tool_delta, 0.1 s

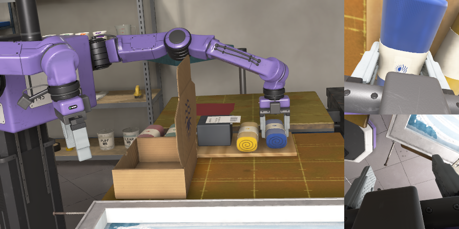R -240 330 988, 8 100 4, 44 0 -90, 94. L 304 488 1461, 0 100 1, -99 0 14, 65. Base. Camera 527, -2 26 96, 100 8 0

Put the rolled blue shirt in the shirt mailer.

R500500500 L499500500500500500492 B500500500
